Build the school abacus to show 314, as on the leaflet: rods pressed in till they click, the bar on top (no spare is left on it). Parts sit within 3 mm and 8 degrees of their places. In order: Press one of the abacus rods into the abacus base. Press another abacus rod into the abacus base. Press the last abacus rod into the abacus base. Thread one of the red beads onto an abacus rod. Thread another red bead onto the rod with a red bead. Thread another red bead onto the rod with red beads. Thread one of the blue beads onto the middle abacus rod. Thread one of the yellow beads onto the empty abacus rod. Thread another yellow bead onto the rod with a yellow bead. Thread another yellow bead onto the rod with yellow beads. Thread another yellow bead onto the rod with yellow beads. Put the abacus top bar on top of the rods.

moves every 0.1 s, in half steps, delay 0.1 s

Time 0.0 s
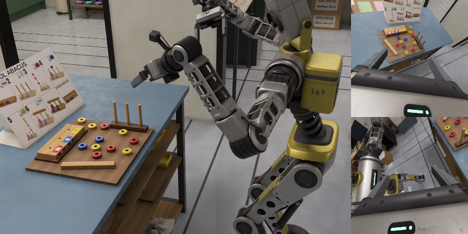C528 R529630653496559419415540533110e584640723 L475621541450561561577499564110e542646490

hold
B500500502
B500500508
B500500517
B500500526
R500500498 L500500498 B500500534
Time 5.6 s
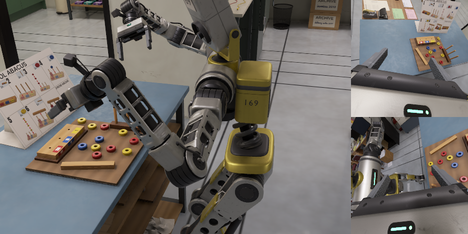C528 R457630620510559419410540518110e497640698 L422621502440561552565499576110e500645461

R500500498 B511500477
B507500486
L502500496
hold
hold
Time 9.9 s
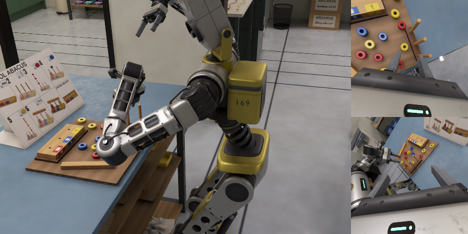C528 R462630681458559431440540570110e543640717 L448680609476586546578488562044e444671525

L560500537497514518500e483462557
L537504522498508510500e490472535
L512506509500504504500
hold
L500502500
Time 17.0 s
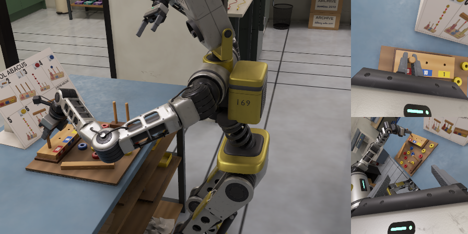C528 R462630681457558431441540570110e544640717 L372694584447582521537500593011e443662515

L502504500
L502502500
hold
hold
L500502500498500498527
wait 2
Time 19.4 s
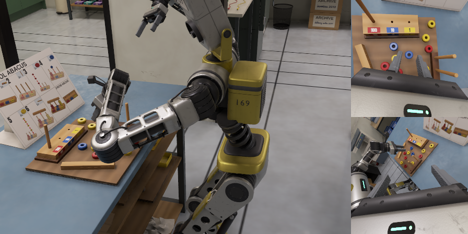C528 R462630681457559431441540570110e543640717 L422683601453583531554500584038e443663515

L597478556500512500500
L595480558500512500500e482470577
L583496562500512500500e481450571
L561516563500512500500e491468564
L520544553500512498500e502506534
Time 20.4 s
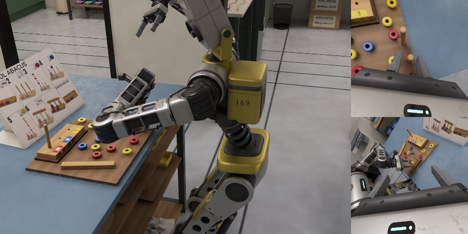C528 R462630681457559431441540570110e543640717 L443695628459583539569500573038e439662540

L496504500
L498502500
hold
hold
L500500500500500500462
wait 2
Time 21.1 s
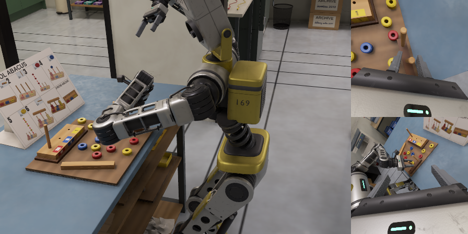C528 R462630681457559431441540570110e543640717 L442696628459582539569500573038e440663540

hold
L500498500
L500488500
L500476500
L500460500
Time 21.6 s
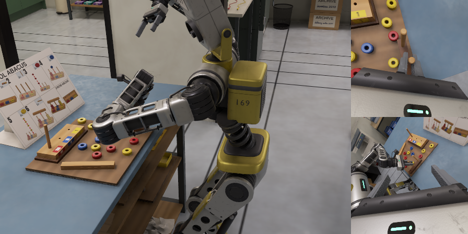C528 R462630681457559431441540570110e543640717 L442694628459582539569500573011e440662540

L496450498
L471458485498496500500
L443470471500490500500
L420484460500486500500
L408494454500482500500
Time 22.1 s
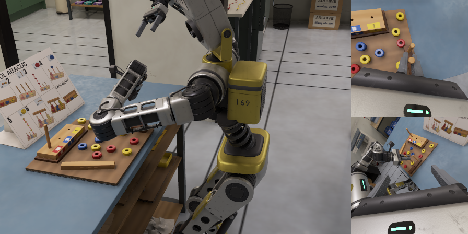C528 R462630681457558431441540570110e543640717 L433684624457582537565500576011e438657537

L406498454500482500500
L406500454500482502500
L406500452500482502500
L408500452500482500500
L408500452500482500500
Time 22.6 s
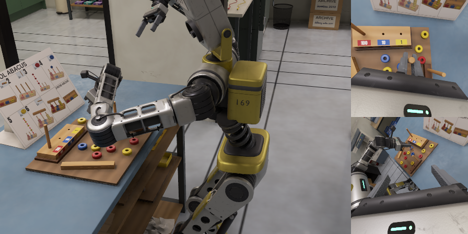C528 R462630681457558431441540570110e543640717 L408684611452582529552500586011e439655526

L406500452500484502500
L406502456500484502500
L410504462500484500500
L425510481500488500500
L442514499500492502500
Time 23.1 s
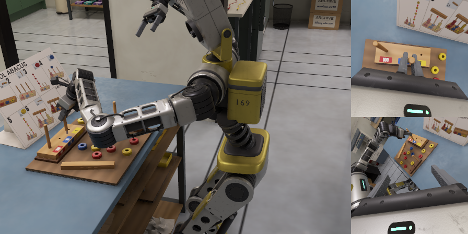C528 R462630681457559431441540570110e543640717 L383685600448583522538500592011e439654522

L468514505
L490510504
hold
hold
hold
hold
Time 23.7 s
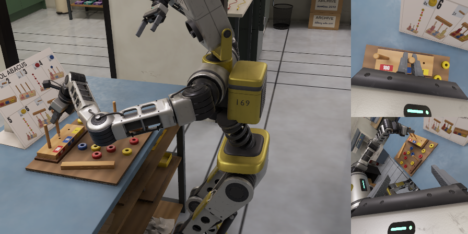C528 R462630681457559431441540570110e543640717 L377687600447582520536500593011e438654526

hold
L502508500
L502514500
L500514500
L500514500
L500520500
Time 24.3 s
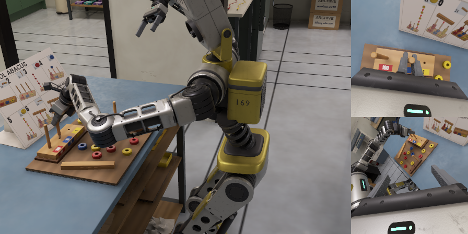C528 R462630681457559431441540570110e543640717 L377690600447582520536500593011e439656526

L500526500
L500526500
L500524500
L502528500
L500530500
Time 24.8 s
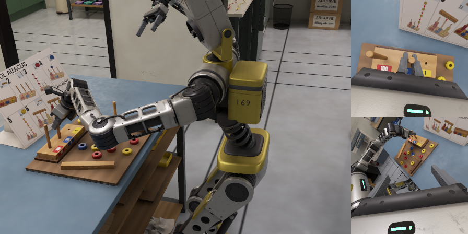C528 R462629681457558431441539570110e544640717 L377694600445581521536500593011e439658525

L502530500
L502528500
L502516500
L502506500
L502502500
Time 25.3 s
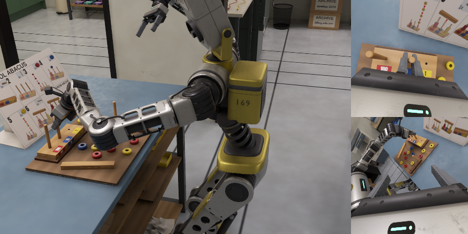C528 R462630681457559431441540570110e544640717 L377694600446581521536500593011e439658525

hold
hold
L502502500498500496527
hold
hold
hold
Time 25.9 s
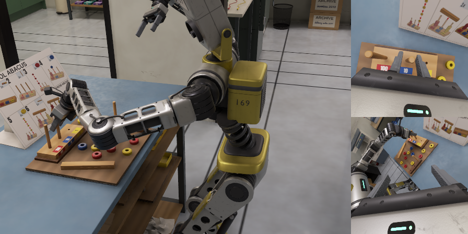C528 R462630681457559431441540570110e543640717 L377694600447583520536500593038e439657526

hold
hold
L520496493500502502500
L543492486
L568486489500506500500e508494456
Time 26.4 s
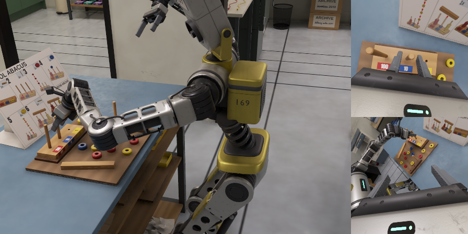C528 R462630681457558431441540570110e543640717 L380693599447582520537501593038e439657524

L586482500500510500500
L593478520500512500500
L592476538500514500500
L590474546500514498500
L590474548500512498500
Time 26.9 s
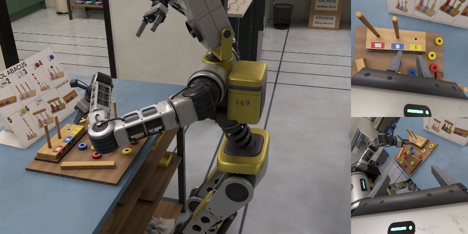C528 R462630681457558431441540570110e543640717 L403688604449582526546501589038e440656518

L590472550502512500500
L588474550500514500500
L588474548500514500500
L584478548500512500500
L567500553500512500500
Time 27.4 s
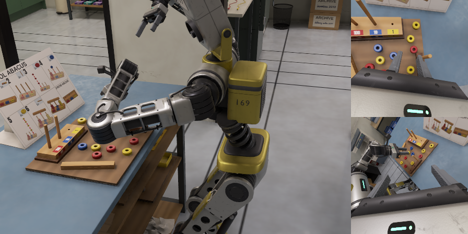C528 R462630681457559431441540570110e543640717 L430680618452581533557500582038e438655533

L543524556500512500500
L506548548500512500500
L478562539502512500500
L467560530502508500500
L471550523
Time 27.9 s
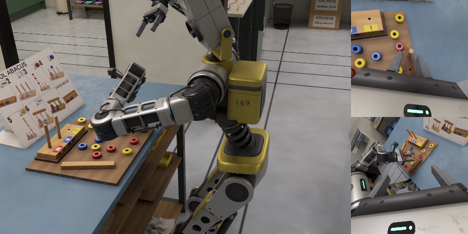C528 R462630681457559431441540570110e543640717 L431692630456581538565500576038e439660540

L483532515500502500500
L492516506
hold
hold
hold
L500500500500500500462
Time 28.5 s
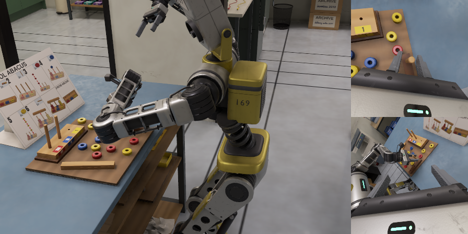C528 R462630681457559431441540570110e543640717 L429696632456581538566500575038e440662541

hold
hold
hold
L500494498
L500482498
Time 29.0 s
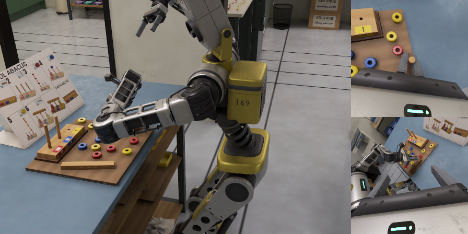C528 R462630681457559431441540570110e543640717 L429696632456582538566500575011e440662541

L498466500
L500454500
L484454493500496500500
L453462482500490500500e491470484
R500500500 L425476469500484500500
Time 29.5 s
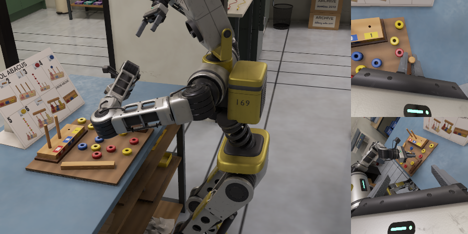C528 R462630681457558431441540570110e543640717 L426686631455581537564500577011e438658542

L410490462500480500500
L404498458500476500500
L402500458500476500500
L402500460500476502500
L404502464500478502500
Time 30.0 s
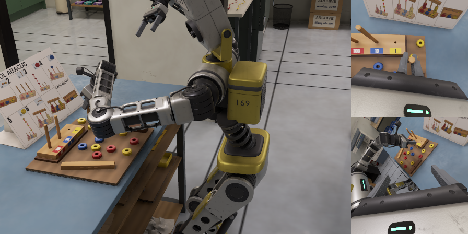C528 R462630681457559431441540570110e543641717 L401684621449582527547500588011e437654536

L415506474500482500500
L430512493500488500500
L454514504500494502500
L480512505
L496508502
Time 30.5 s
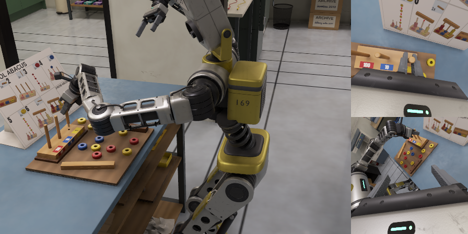C528 R462630681457559431441540570110e543641717 L382687617446581521536500593011e437653539

hold
hold
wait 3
L502508500
L502514500
L500516500
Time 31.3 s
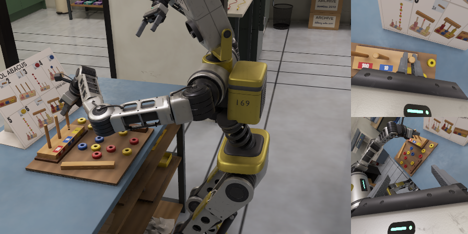C528 R462630681457559431441540570110e543641717 L383689617446581521536500593011e437654539

L500514502
L500520502
L500526500
L500526500
L500524500
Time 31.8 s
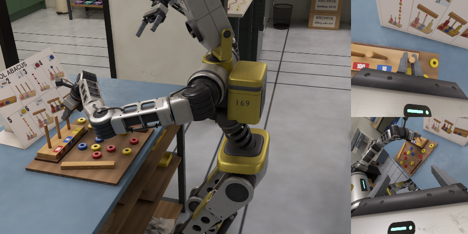C528 R462630681457559431441540570110e543641717 L382694617446581521536500593011e438656539

L500528498
L500530498
hold
hold
L502516500
L502506500
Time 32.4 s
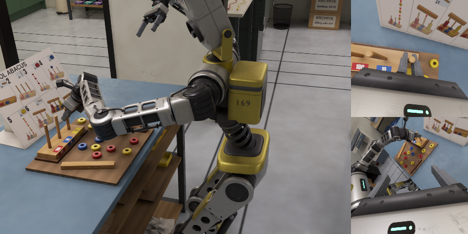C528 R462630681457558431441539570110e543641717 L382694617444580522536500593011e438657538

L502504500
L502502500
hold
hold
L502502500498500498540
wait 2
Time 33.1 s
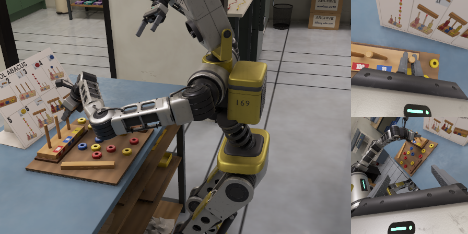C528 R462630681457559431441540570110e543641717 L382694617445581521536500593013e438657538

hold
hold
hold
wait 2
L520496489
L539494478
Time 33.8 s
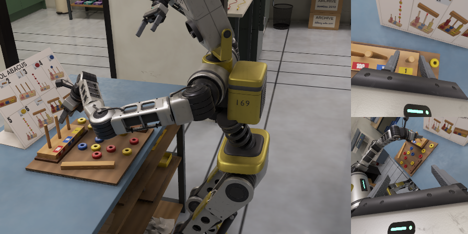C528 R462630681457559431441540570110e543641717 L383694617446582521536500593051e438656539

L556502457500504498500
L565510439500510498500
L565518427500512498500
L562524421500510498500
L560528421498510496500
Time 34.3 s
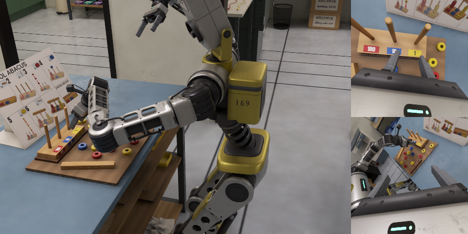C528 R462630681457558431441540570110e543641717 L397695604448582524542500591051e440659521

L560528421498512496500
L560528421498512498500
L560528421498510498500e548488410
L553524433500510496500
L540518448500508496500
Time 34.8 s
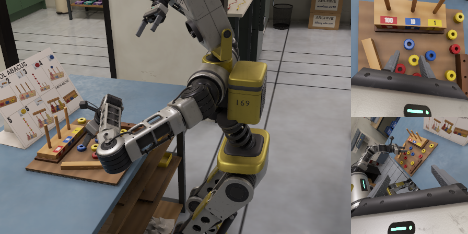C528 R462630681457558431441540570110e543640717 L415703581452583528551500586051e454659492

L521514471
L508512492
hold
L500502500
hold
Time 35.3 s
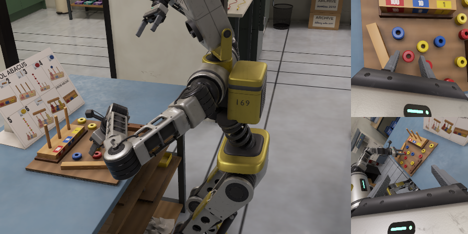C528 R462630681457559431441540570110e544640717 L419706576454584530553500585051e457658489

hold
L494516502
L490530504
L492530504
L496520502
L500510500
